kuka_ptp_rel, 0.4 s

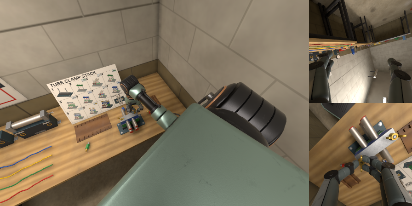R joints 13 9 93 9 -105 -34, 484 -291 142, 1 0 -100, 82 57 0, 5, tips 0 -12 144, 12 10 146, -12 10 146. L joints -42 21 104 -74 -51 5, 303 502 133, 63 72 -29, -65 69 30, 126, tips 0 75 145, 12 -74 147, -12 -74 147. Torso joints 932. Base. Head -47 54. Camera 102 -53 824, 40 -43 -81, -73 -68 0

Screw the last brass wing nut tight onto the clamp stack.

R: PTP_REL {A1 -0.01, A2 0.23, A3 0.13, A4 0.25, A5 -0.12, A6 0.04}
R: GRIP(0.0)
L: PTP_REL {A1 0.01, A2 -0.03, A3 0.01, A4 -0.01, A5 0.00, A6 -0.05}
